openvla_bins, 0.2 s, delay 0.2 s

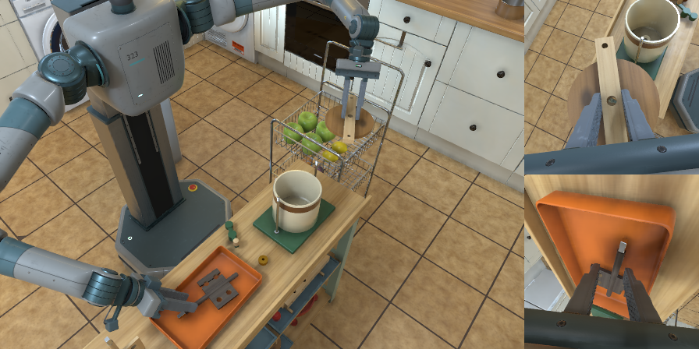R -203 349 1083, 61 36 70, -62 -33 71, 38. L 278 -188 1251, -8 94 34, -98 -13 12, 32. Base. Camera 1090, 0 -67 -75

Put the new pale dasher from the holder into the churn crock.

118 114 93 86 103 128 101 128 128 128 128 128 128 0 128 128 128
